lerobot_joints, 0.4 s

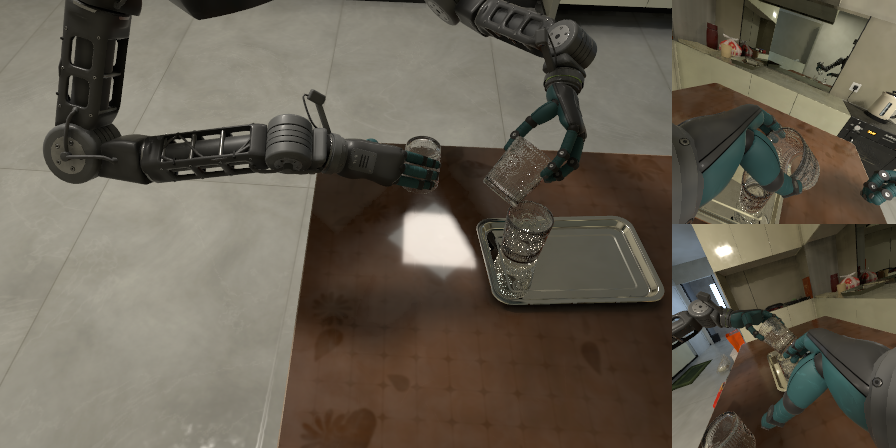R joints 2 31 -34 121 48 -37 36, 417 16 938, -8 80 -60, 96 23 17, 91, tips 16 -6 124, 21 100 126, 4 100 125, -13 100 122. L joints 17 34 -17 97 79 -55 16, 565 155 961, -11 -78 -61, -98 18 -4, 71, tips 15 -5 125, 20 -91 125, 3 -92 125, -13 -85 122. Torso joints 388. Base. Camera 950 -602 1623, -53 45 -72, 65 76 0
{"right_j1.pos": 1.8, "right_j2.pos": 31.2, "right_j3.pos": -33.6, "right_j4.pos": 120.8, "right_j5.pos": 48.3, "right_j6.pos": -36.6, "right_j7.pos": 35.6, "right_grip.pos": 95, "right_thumb_x.pos": 15.5, "right_thumb_y.pos": -6.1, "right_thumb_z.pos": 124.3, "right_index_x.pos": 21.1, "right_index_y.pos": 99.9, "right_index_z.pos": 125.6, "right_middle_x.pos": 4.0, "right_middle_y.pos": 99.8, "right_middle_z.pos": 125.4, "right_ring_x.pos": -12.5, "right_ring_y.pos": 100.2, "right_ring_z.pos": 122.1, "left_j1.pos": 17.3, "left_j2.pos": 34.1, "left_j3.pos": -16.6, "left_j4.pos": 96.7, "left_j5.pos": 79.4, "left_j6.pos": -54.6, "left_j7.pos": 16.2, "left_grip.pos": 74, "left_thumb_x.pos": 14.8, "left_thumb_y.pos": -5.1, "left_thumb_z.pos": 124.5, "left_index_x.pos": 20.5, "left_index_y.pos": -91.4, "left_index_z.pos": 125.5, "left_middle_x.pos": 3.4, "left_middle_y.pos": -91.5, "left_middle_z.pos": 125.1, "left_ring_x.pos": -12.9, "left_ring_y.pos": -85.5, "left_ring_z.pos": 121.8, "t1.pos": 388.4, "forward.pos": 0.0, "left.pos": 0.0, "turn_left.pos": 0.0}

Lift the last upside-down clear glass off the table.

{"right_j1.pos": 7.3, "right_j2.pos": 24.1, "right_j3.pos": -41.8, "right_j4.pos": 122.2, "right_j5.pos": 29.7, "right_j6.pos": -52.1, "right_j7.pos": 37.3, "right_grip.pos": 95, "right_thumb_x.pos": 15.5, "right_thumb_y.pos": -6.1, "right_thumb_z.pos": 124.3, "right_index_x.pos": 21.1, "right_index_y.pos": 99.8, "right_index_z.pos": 125.7, "right_middle_x.pos": 3.9, "right_middle_y.pos": 99.6, "right_middle_z.pos": 125.4, "right_ring_x.pos": -12.5, "right_ring_y.pos": 100.3, "right_ring_z.pos": 122.0, "left_j1.pos": 27.7, "left_j2.pos": 36.4, "left_j3.pos": -22.1, "left_j4.pos": 90.7, "left_j5.pos": 70.5, "left_j6.pos": -59.4, "left_j7.pos": 13.8, "left_grip.pos": 59, "left_thumb_x.pos": 17.5, "left_thumb_y.pos": -33.4, "left_thumb_z.pos": 121.6, "left_index_x.pos": 20.0, "left_index_y.pos": -72.8, "left_index_z.pos": 125.5, "left_middle_x.pos": 4.0, "left_middle_y.pos": -82.1, "left_middle_z.pos": 124.4, "left_ring_x.pos": -12.8, "left_ring_y.pos": -84.3, "left_ring_z.pos": 121.7, "t1.pos": 388.5, "forward.pos": -0.2, "left.pos": -0.1, "turn_left.pos": 0.0}
